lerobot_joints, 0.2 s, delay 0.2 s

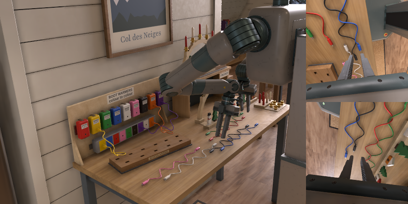R joints 74 49 -123 131 -133 81 -7, 367 -318 116, 6 -25 -97, 98 21 1, 26. L joints 58 6 -110 114 -123 99 23, 304 12 82, 1 29 -96, -100 5 0, 26. Torso joints 906. Base. Camera -570 1235 784, 71 -63 -32, -67 -74 -5
{"right_j1.pos": 73.6, "right_j2.pos": 49.0, "right_j3.pos": -123.0, "right_j4.pos": 131.4, "right_j5.pos": -133.3, "right_j6.pos": 81.5, "right_j7.pos": -6.8, "right_grip.pos": 21, "left_j1.pos": 57.5, "left_j2.pos": 6.0, "left_j3.pos": -110.5, "left_j4.pos": 113.8, "left_j5.pos": -122.5, "left_j6.pos": 99.4, "left_j7.pos": 23.2, "left_grip.pos": 21, "t1.pos": 905.5, "forward.pos": 0.0, "left.pos": 0.0, "turn_left.pos": 0.0}

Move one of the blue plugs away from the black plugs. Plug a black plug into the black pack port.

{"right_j1.pos": 66.3, "right_j2.pos": 48.1, "right_j3.pos": -122.7, "right_j4.pos": 124.2, "right_j5.pos": -137.2, "right_j6.pos": 77.5, "right_j7.pos": -1.4, "right_grip.pos": 21, "left_j1.pos": 53.5, "left_j2.pos": 7.3, "left_j3.pos": -109.5, "left_j4.pos": 111.4, "left_j5.pos": -125.1, "left_j6.pos": 96.8, "left_j7.pos": 29.5, "left_grip.pos": 21, "t1.pos": 905.3, "forward.pos": 0.2, "left.pos": 0.0, "turn_left.pos": 0.0}
